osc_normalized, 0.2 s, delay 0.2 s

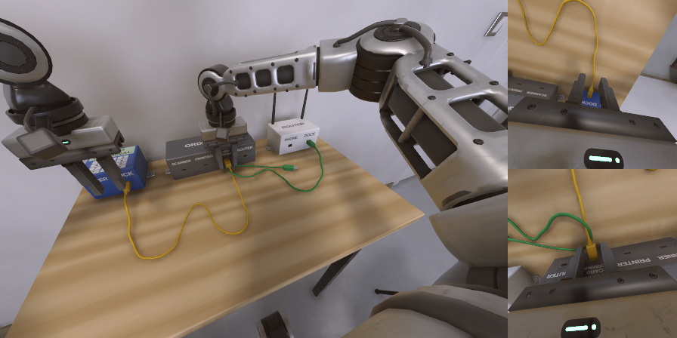R 504 -104 39, 0 0 -100, -1 100 0, 30. L 429 140 107, 0 0 -100, -1 100 0, 26. Base. Head -22 40. Camera 119 -31 337, 71 -28 -64, -37 -93 0

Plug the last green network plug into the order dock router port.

[-0.047, -0.105, 0.099, 0.002, 0.006, -0.204, 0.46, 0.000, 0.000, 0.000, 0.000, 0.000, 0.000, 0.52, 0.000, 0.000, 0.000, 0.000, 0.000]
